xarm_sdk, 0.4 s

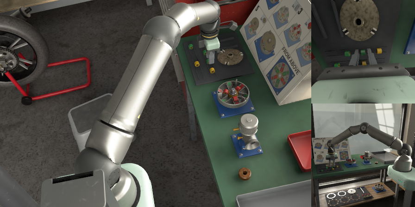R 565 -413 27, 0 0 -100, -100 -2 0, 25. Base. Camera -432 -190 1042, 63 2 -78, -14 -98 -14
arm.set_servo_cartesian([565.2, -413.5, 27.5, 179.9, 0.2, -88.9])
arm.set_gripper_position(191)
base.move(0.0, 0.0, 0.0)

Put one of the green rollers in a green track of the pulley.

arm.set_servo_cartesian([566.0, -412.9, 23.7, 180.0, 0.2, -88.8])
